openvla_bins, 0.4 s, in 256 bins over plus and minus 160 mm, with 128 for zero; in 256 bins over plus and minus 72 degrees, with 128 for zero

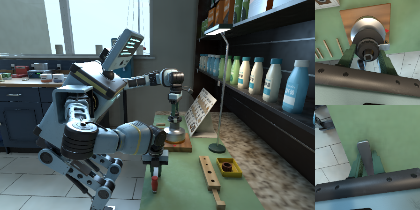R -7 317 852, 1 91 40, 100 1 -5, 22. L 106 45 1106, -1 96 27, -38 25 -89, 55. Base. Camera 559, 1 -96 -28

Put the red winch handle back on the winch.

128 128 128 128 128 128 0 128 127 128 129 47 105 127 128 128 128
